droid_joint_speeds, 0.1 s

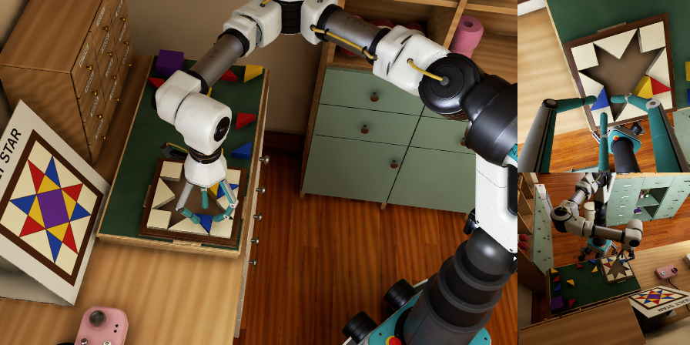R joints 46 84 -45 105 -95 88 20, 425 -439 76, 0 0 -100, -100 1 0, 32, tips 0 -23 199, 20 11 199, -19 11 199. Torso joints 309. Base. Camera 855 156 1165, -43 -44 -79, -77 63 6

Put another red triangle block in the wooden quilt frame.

[-0.27, 0.87, -0.22, 0.24, 0.46, -0.67, 0.01, 0.81, 0.000, 0.000, 0.000, 0.000, 0.000, 0.000, 0.000, 0.000, 0.000, 0.000, 0.000, 0.000, 0.00]
